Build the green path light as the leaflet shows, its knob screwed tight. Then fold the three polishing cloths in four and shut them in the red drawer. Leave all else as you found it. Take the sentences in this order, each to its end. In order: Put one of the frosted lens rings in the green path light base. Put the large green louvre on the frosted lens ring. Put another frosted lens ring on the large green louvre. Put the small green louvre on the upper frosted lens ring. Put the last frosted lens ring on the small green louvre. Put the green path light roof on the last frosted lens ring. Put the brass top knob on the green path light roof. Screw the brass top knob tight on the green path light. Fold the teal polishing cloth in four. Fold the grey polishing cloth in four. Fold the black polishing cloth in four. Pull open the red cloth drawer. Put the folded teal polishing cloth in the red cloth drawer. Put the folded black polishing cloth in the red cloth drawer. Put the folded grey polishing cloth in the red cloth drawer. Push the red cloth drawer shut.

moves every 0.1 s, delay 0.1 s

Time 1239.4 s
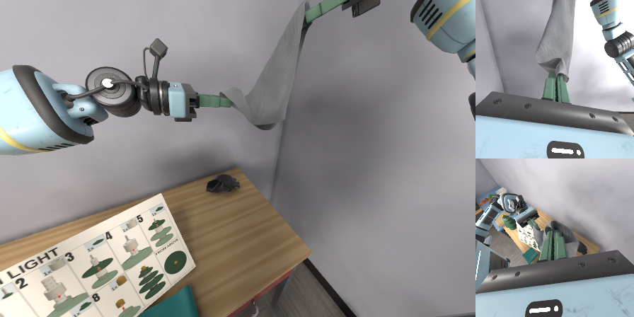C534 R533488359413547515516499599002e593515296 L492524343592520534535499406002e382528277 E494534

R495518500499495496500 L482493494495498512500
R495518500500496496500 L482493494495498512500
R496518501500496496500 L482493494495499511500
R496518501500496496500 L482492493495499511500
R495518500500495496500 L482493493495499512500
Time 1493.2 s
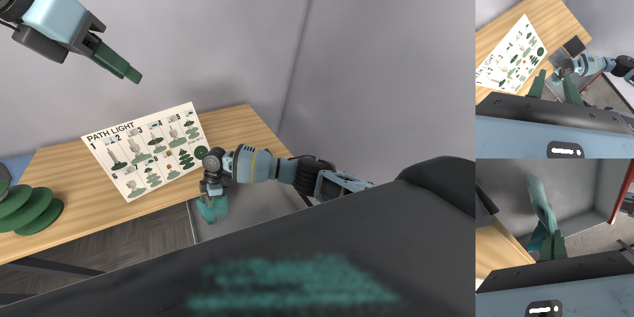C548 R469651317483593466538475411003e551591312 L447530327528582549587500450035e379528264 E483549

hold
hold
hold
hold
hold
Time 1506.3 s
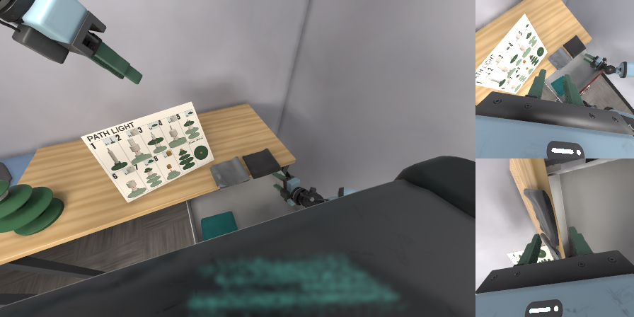C548 R540654350453541578516591462056e622586278 L447530327528582549587500450035e379528264 E483549

R492506516501500500506
R490508519
R491507519
R491505517
R492501516
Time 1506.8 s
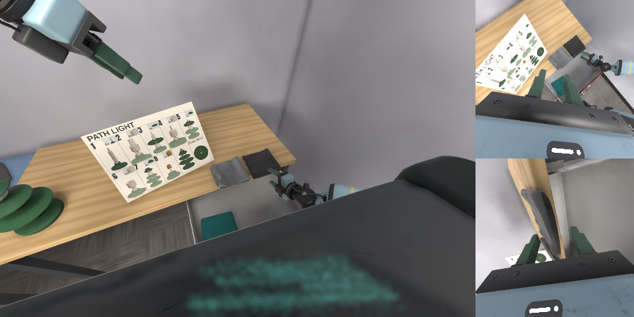C548 R535657360453540579516591463062e615591282 L447530327528582549587500450035e379528264 E483549

R493501514
R493501514e490502510
R492501514e490502511
R492500513500501500492
R496500507
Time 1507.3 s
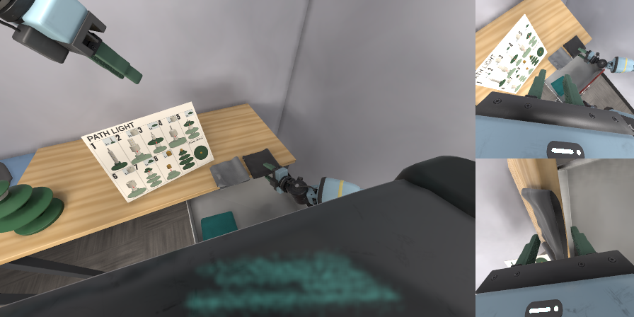C548 R531658367454540579516591462061e610593287 L447530327528583549587500450035e379529264 E483549

R499496502500500500484
R501496498
R501496498500500500490
R501497499
R501497499500500500489
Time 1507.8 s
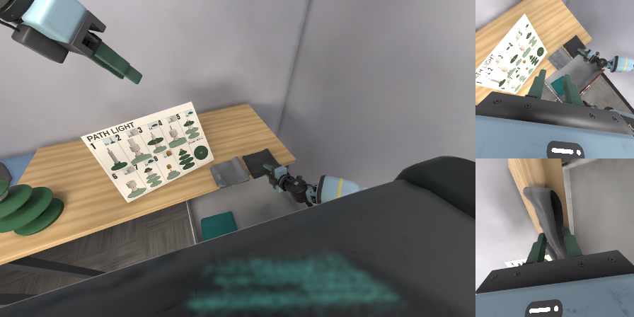C548 R531656367454540579516591462035e611592287 L447530327528582549587500450035e379528264 E483549

R501497498
R501497498
R500498499
hold
hold
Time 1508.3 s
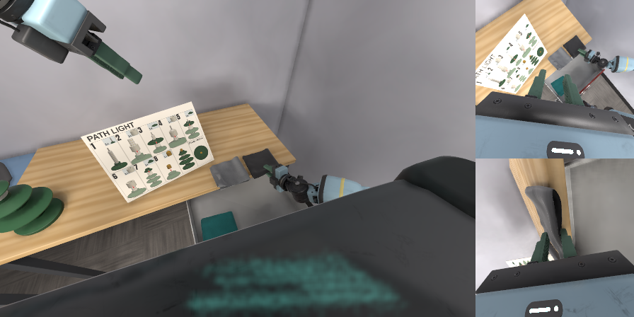C548 R531654367454540579516591462024e612591287 L447530327528582549587500450035e379528264 E483549

hold
R500500500501500500476
hold
hold
hold
hold
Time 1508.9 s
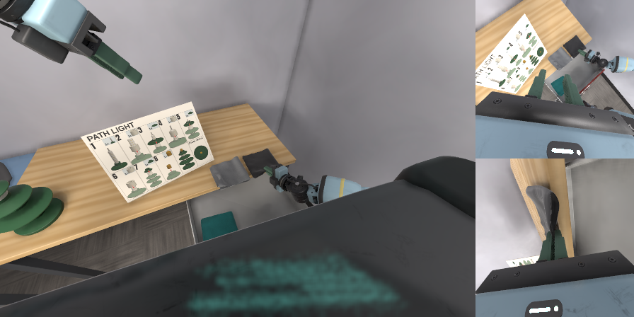C548 R531654367454540579516592463003e611591287 L447530327528582549587500450035e379528264 E483549

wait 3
R500498499495500498500
R501495498491500496500
R502493498489500495500
R502495497488500495500
R502495497489500495500
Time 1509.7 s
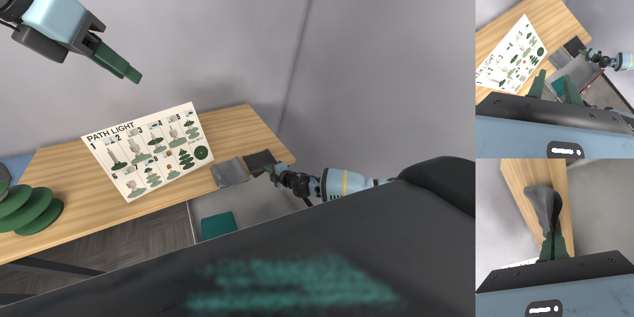C548 R532652366457554572521584450003e613582293 L447530327528582549587500450035e379528264 E483549

R501495497489500495500
R501494497489500496500
R501493497488500496500
R501493497488500495500
R501493497489500495500
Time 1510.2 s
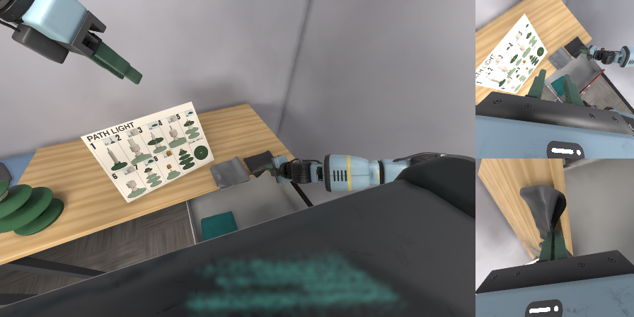C548 R532649364462571559528570434003e613572300 L447530327528582549587500450035e379528264 E483549

R501493497489500496500
R501492498489500496500
R501491498489500495500e494482512
R501491498489501495500e493483511
R500491498489501496500
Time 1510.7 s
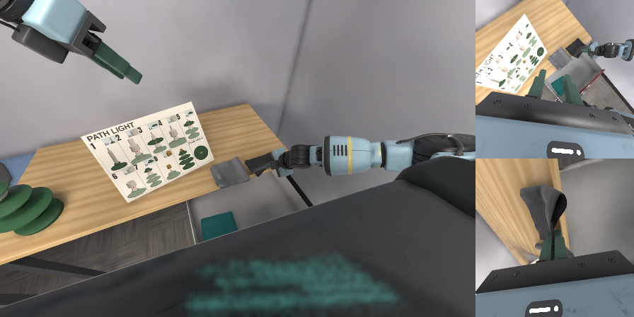C548 R533644363469585544534552422003e611563306 L447530327528582549587500450035e379528264 E483549

R500491497489500496500
R502492496489500495500
R502490496489500496500
R502489495489500496500
R502489495490500496500
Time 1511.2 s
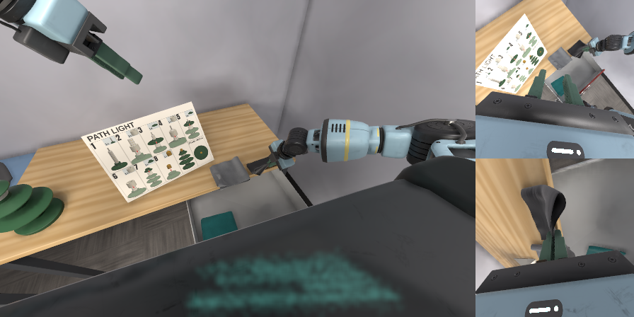C548 R534639361476594525537533413003e608557309 L447530327528582549587500450035e379529264 E483549

R501489494490500496500
R501489494490500496500
R504491491492500496500
R506492488494500497500
R506493486495500498500
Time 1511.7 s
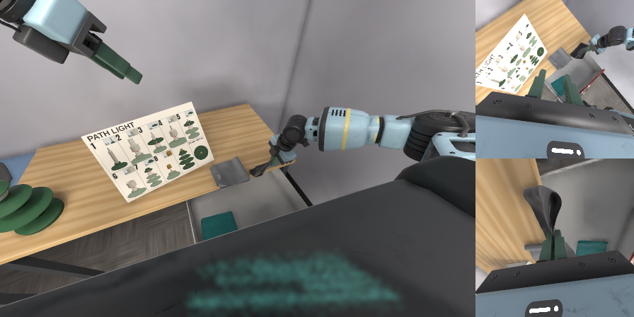C548 R536634356483598510539516409003e607554311 L447530327528582549587500450035e379528264 E483549

R506493486495500498500
R506492486495500498500
R505493487495500498500
R504501491496500498500
R502509496e497500503
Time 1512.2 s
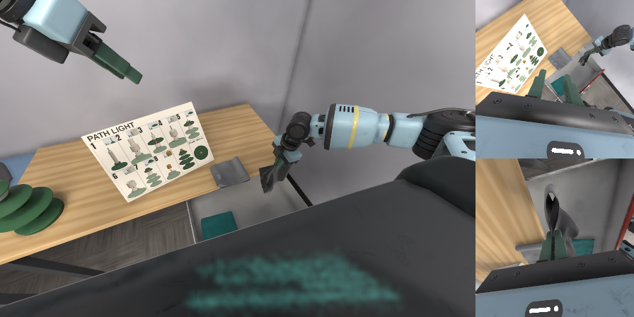C548 R538631350486599502539508408003e609553309 L447530327528582549587500450035e379528264 E483549

R501513499498500499500
R500513500
R501512499499500500500
R501513499
R500513501499500499500
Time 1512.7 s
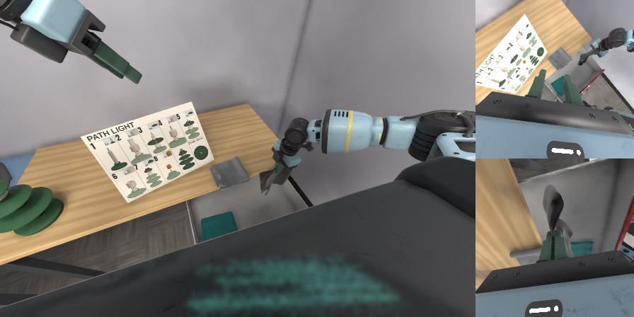C548 R539637349487599500539505408003e607555310 L447530327528582549587500450035e379528264 E483549

R498514503
R498514504
R498514504
R499514505
R499514504
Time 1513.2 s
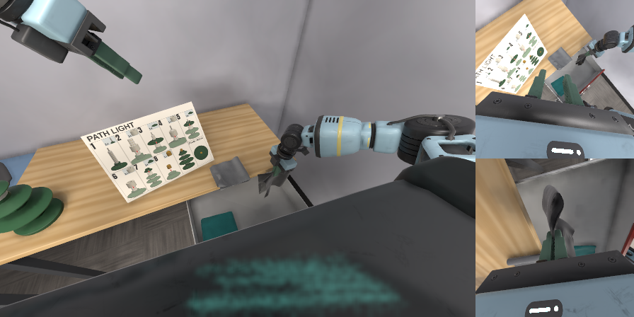C548 R538645351488599499539504408003e604558312 L447530327528582549587500450035e379528264 E483549

R498513504
R498514504
R499514504499500500500
R499513504
R499508503
